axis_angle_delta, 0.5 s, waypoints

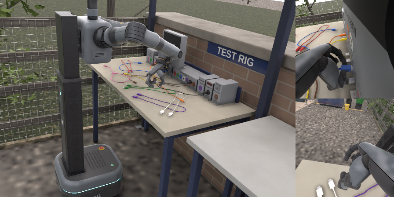R 278 -439 991, 4 -47 -88, -97 18 -14, 18, tips 17 22 108, 26 70 109, 6 44 75, -13 40 67. L 673 66 879, 46 9 -88, 24 -97 3, 1, tips 13 -34 107, 25 -58 111, 6 -45 63, -14 -43 56. Base. Camera -474 -1673 1568, 45 79 -41, 88 -47 7

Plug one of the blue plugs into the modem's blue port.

right position: 0.1 0.0 -0.1; rotation: 0.20 0.98 -0.07 0.1; gripper: 1.8; thumb: 0.0 0.0 0.1; index: 0.0 0.0 0.0; middle: 0.0 0.0 0.0; ring: 0.0 0.0 0.0
left position: 0.8 -0.2 0.0; rotation: -0.98 0.15 0.13 3.4; gripper: 0.0; thumb: 0.9 -2.5 -1.5; index: -0.2 2.6 -2.1; middle: 0.0 0.0 0.0; ring: 0.0 0.0 0.1
base: 0.0 0.0 0.0
